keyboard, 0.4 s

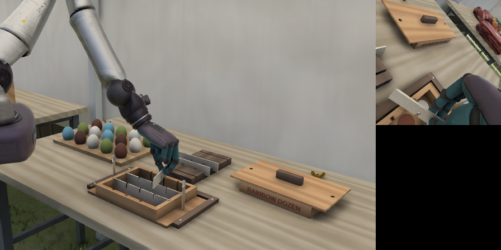R -50 429 987, 3 100 -4, 96 -4 -28, 0, tips 15 38 123, 23 52 125, 7 52 125, -10 42 56, -22 42 51. Base. Camera 515, 1 29 96, 100 -3 0

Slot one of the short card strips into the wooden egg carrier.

> a7 f8 s22 k1 e14
